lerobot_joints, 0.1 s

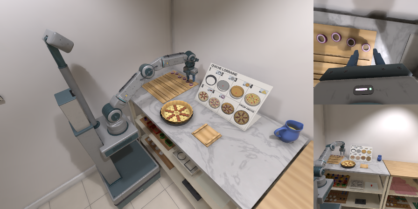R joints 0 53 -22 43 22 78 -26, 762 -83 66, 15 3 -99, 19 -98 0, 44. Torso joints 377. Base. Camera -109 -882 820, 40 64 -65, 80 -60 -10
{"j1.pos": -0.5, "j2.pos": 53.3, "j3.pos": -22.3, "j4.pos": 43.2, "j5.pos": 21.7, "j6.pos": 77.9, "j7.pos": -25.9, "grip.pos": 40, "t1.pos": 376.6, "forward.pos": 0.0, "left.pos": 0.0, "turn_left.pos": 0.0}

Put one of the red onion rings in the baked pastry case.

{"j1.pos": -0.5, "j2.pos": 54.4, "j3.pos": -22.0, "j4.pos": 44.7, "j5.pos": 21.8, "j6.pos": 75.4, "j7.pos": -26.2, "grip.pos": 40, "t1.pos": 376.5, "forward.pos": 0.1, "left.pos": 0.0, "turn_left.pos": 0.0}
